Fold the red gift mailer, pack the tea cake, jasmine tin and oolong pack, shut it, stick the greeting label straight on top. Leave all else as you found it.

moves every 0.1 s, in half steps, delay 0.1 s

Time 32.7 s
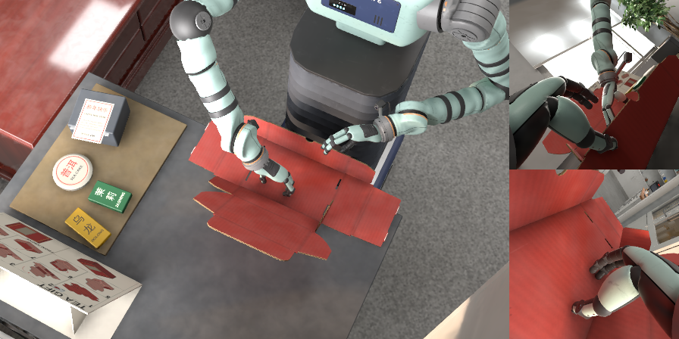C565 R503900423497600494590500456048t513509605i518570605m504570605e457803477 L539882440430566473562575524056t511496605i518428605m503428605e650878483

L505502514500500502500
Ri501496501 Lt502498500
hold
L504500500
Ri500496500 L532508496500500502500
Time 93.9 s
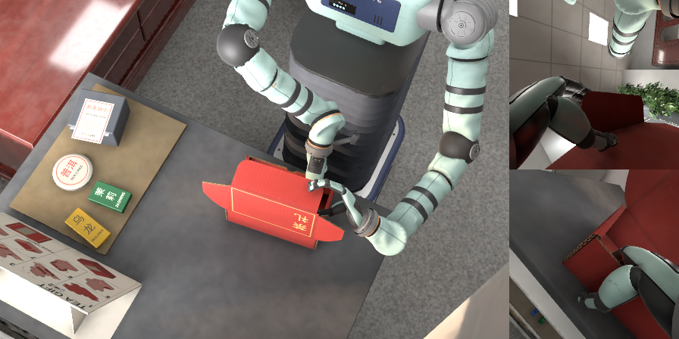C565 R528900422502600503469504405022t513522605i518557606m504556605e482806464 L521851393400501501500586448055t513493604i518425605m503427605e611869433

L500496502502500500500i500503500
L498492500512504499500
L494488500522506499500i500503500
L494486500526508499500
Rm499501500 L494486498528508497500
L494486498528508497500
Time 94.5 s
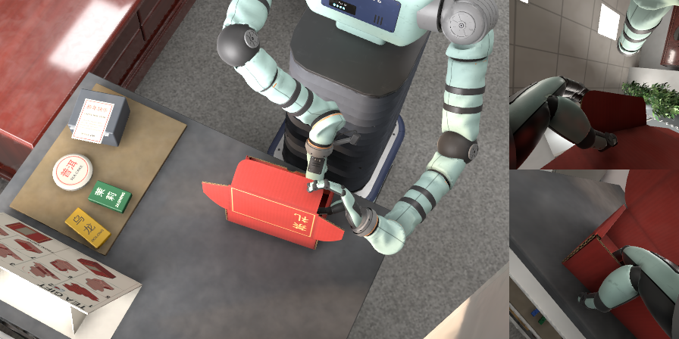C565 R528900422502600503469504405022t513522605i518557605m504556605e482806464 L520850393400501506499592461053t513493604i518428605m503427605e610869434

L496486500526508499500i500499500
L498490500
L498496500504500500500
hold
L500498502500500500500
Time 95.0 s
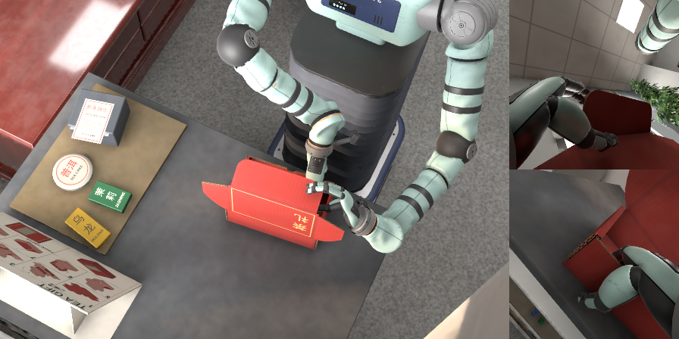C565 R528900422502600503469504405022t513522605i518557605m503557605e482806464 L519847393401501511498597478053t513493604i518428605m503427605e609870434

L506496502504500498500
Rm501501501 L532492496527500489500
L561488489549502480500
L575492486559502477500
Rm500501500 L577502480563500475500
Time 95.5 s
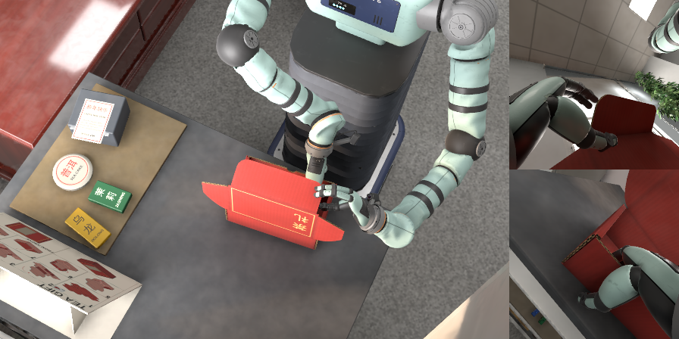C565 R528900422502600503469504405022t513522605i518557605m503557605e482806464 L526846392401506512506600497053t513493604i518428605m503427605e618871437

L571512475563500475500
Ri500504500 L564522471561502477500
L554534469561502477500
L540548466563500475500
Ri500503501m500500501 L516558469561500475500
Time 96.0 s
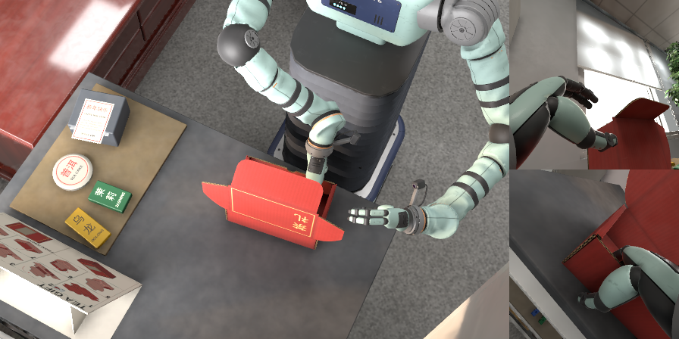C565 R528900422502600503469504405022t513522605i518557605m504557605e482806464 L545852384404520521528580552053t513493604i518428605m503427605e642864439

Rm500500501 L493564476561502475500
L471564489561502475500
L456558502561500473500
L447552513561500473500
Ri501503502 L453544524555500475500
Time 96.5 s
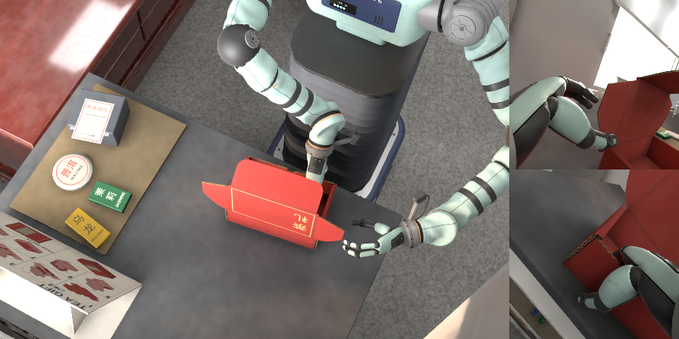C565 R528900422502600503469504405022t513522605i518557605m503557605e482806464 L542870380410524536543529586053t513493604i518428605m503427605e644852431

L480526531533498484500
L506508534512496493500
L516498535502494498500
Ri500504501 L514496535498492500500i499502500
L508498534498492500500m500501500
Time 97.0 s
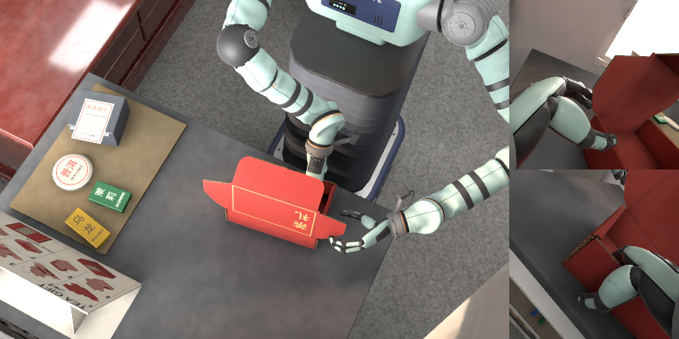C565 R528900422502600503469504405021t513522605i518556606m504557605e482806464 L538876388412524540541500591055t513493604i518426605m503427605e646846428

L505498530500494500500i499504501
Ri500505500 L501498520i500505501
hold
L498498504500500500500i500508500
Li499508500
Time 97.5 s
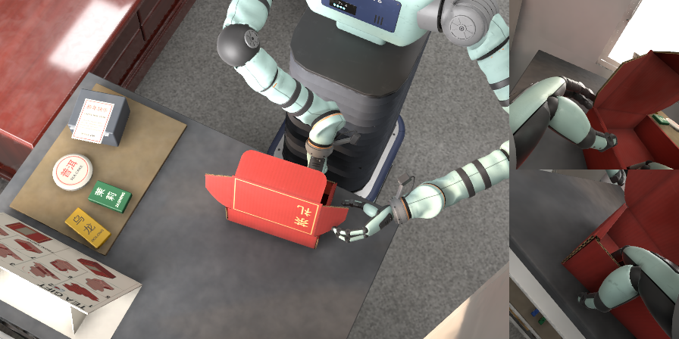C565 R528900422502600503469504405021t513522605i518556605m503556605e482806464 L540876393410524536537500593055t513493604i518424605m503428605e650848432

Li499508500
Rm500501501 Li499508500
Ri501505502 Li499508500
Li499508500
hold
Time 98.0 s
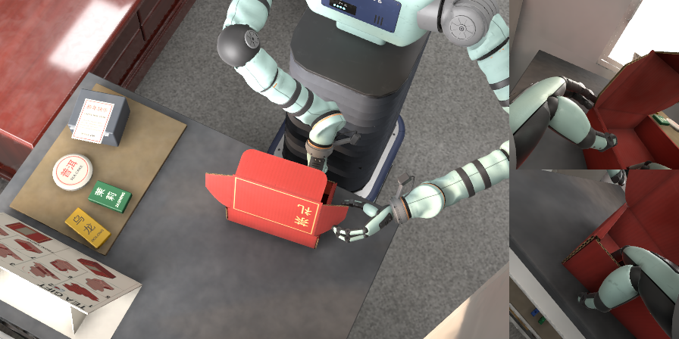C565 R528900422502600503469504405021t513522605i518556605m503556605e482806464 L540876393410524535536500593053t513493604i518427605m503428605e650848432

hold
Ri500506501
L498498504
L491502516500498502500
L485504529500496502500
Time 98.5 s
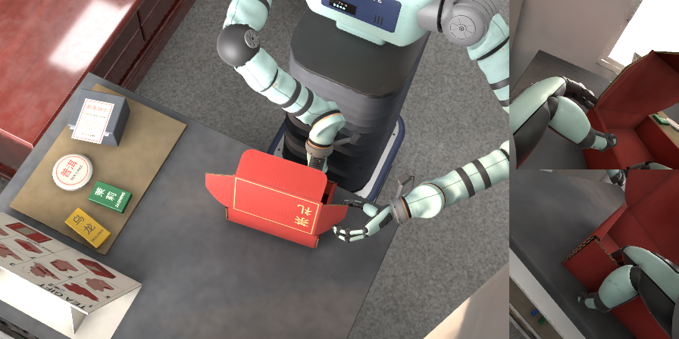C565 R528900422502600503469504405021t513522605i518556605m504557605e482806464 L540876393410524535536500593053t513493604i517429606m503428605e650848432

Rm500501501 L480492541500492504500i500506499
L476478547502490506500
L466468544502486506500
L452462536502486506500i501503500
L439462517502486506500
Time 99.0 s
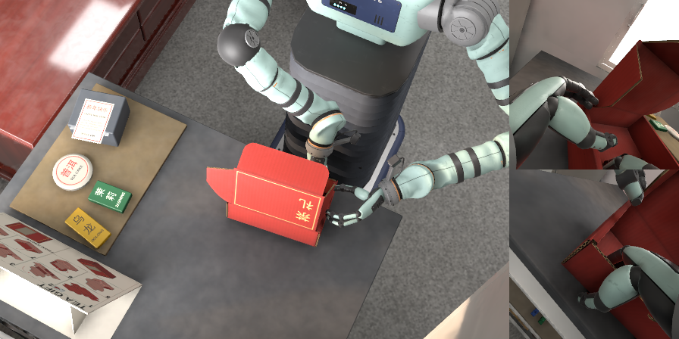C565 R528900422502600503469504405022t513522605i518556605m503557605e482806464 L534873402406521527528500596051t513493604i517432605m503428605e650855437

L434468501500486504500i501499501
L441478487500486502500i501497501
L449488477500488502500i501496501
L459496472i501496500
L467498472i500497500
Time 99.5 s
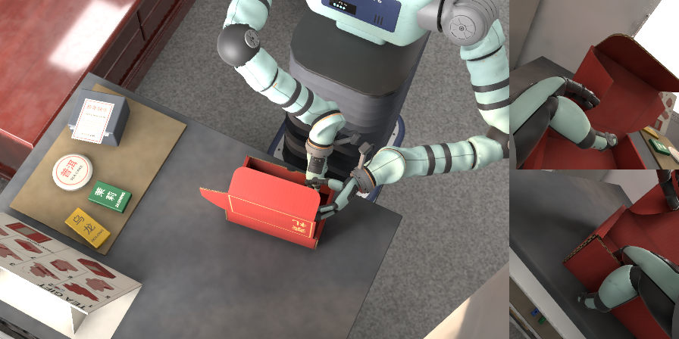C565 R528900422502600503469504405022t513522605i518557605m503557605e482806464 L519867401403517515515500599051t513493604i518432606m503429605e636864435

L479498483
Lm501498501
L498498500i499499500
Ri501505502 L502498502m501497501
L513498517
